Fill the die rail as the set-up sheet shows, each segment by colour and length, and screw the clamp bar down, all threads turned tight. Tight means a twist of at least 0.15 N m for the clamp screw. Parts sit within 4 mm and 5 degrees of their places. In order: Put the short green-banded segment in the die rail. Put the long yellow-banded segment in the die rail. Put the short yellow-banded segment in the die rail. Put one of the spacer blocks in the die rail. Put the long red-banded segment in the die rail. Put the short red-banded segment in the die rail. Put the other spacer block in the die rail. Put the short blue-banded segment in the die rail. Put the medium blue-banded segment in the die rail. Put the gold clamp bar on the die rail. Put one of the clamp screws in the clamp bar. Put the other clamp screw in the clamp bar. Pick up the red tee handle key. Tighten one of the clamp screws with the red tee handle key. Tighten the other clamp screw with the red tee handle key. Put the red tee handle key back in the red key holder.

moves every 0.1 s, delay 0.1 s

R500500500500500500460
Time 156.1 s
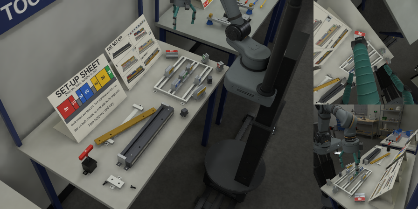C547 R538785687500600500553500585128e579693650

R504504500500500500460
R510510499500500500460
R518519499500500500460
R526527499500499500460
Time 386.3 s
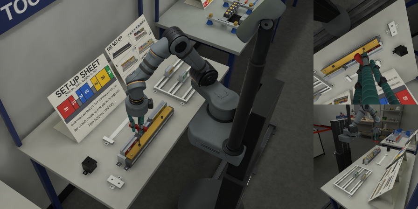C547 R479809502500600500467500406027e519696521

R500503498500500500500
R500505497
R500506498
R500505500500504500500
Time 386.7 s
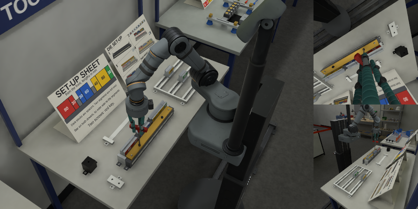C547 R479810501500600500467500406027e518696521

R499502500499523500500
R498500500499544500500
R498500500499554500500
R499500500499555500500
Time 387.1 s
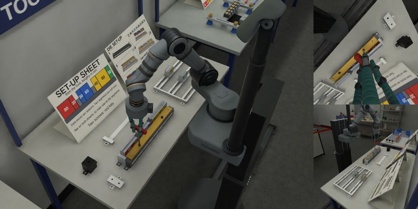C547 R478811501500600500436500423027e517697520

R500500501499555500500e503503504
R500500502499555500500
R500500504498555500500
R500500504498555500500
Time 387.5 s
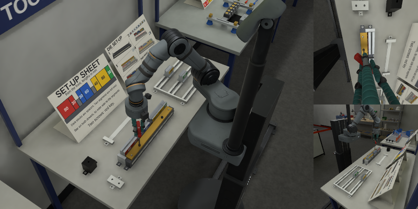C547 R478811502499600501400499497027e518698521

R499500503499555499500
R499500502500555499500
R500500501500555500500
R501500500500555501500
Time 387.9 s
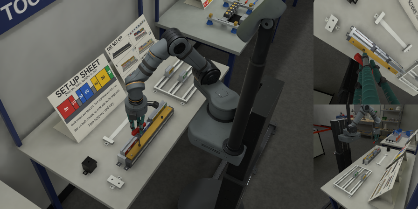C547 R478811503501600500432501573027e517698522

R502500500500555501500
R502500499500555501500e505502502
R502500500500555500500
R503500500499556500500
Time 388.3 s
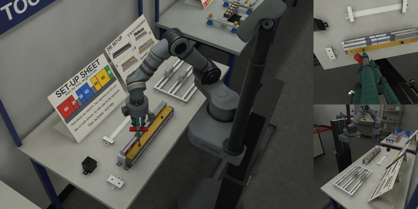C547 R479811504500600501499499600027e519698522

R503500501499555501500
R503500500500555500500
R501500500500556500500
R500500499500555499500
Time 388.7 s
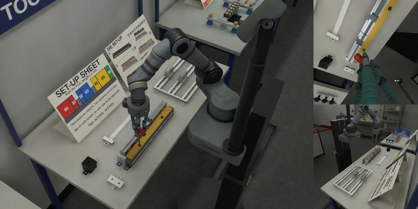C547 R480811503500600500581500558027e520699523

R499500498500555499500e501506499
R499500497500556500500
R500500497500556501500
R500500497500555500500
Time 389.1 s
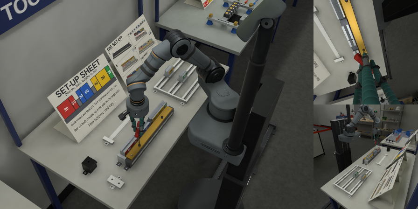C547 R480811502501600500597499477027e521700523

R499500498500555500500
R499500499500552500500
R500500500499532500500
hold
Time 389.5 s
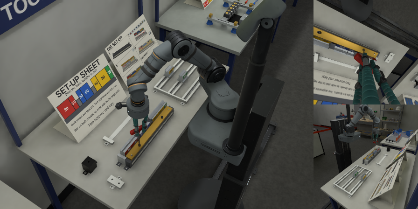C547 R480811502500600500549500413027e521701522

R500500500500501499500
R500500499
hold
R501499500
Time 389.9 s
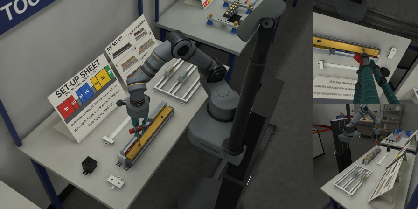C547 R479811502500600499541499409027e521701523

R501495500500495500500
R501492500500486500500
R502491501500470500500
R502497502500456500500
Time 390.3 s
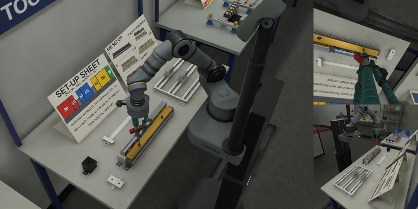C547 R480810502500600499550499413027e522700523

R500500502501450500500
R500501502501449500500
R500500502500449500500
R500499502500448500500
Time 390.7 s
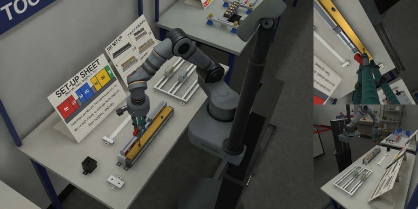C547 R480809502500600500595500468027e522699523

R499499503500448500500
R499500502500448500500e500501501
R498500502500448500500
R498500501500449500500
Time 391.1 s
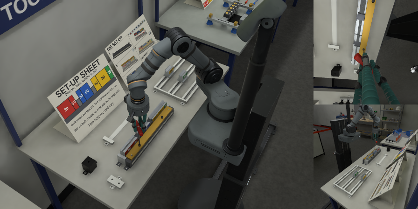C547 R480809503500600500589500546027e521698523

R498500501500448500500
R498500501500448500500
R498499500500448500500
R498500500500448500500
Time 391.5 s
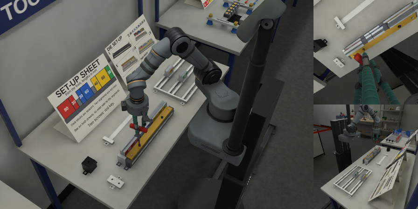C547 R479809504500600500529500596027e520697523

R498500499500448500500
R498500499500452500500
R499500499501471500500
R500500500501490500500
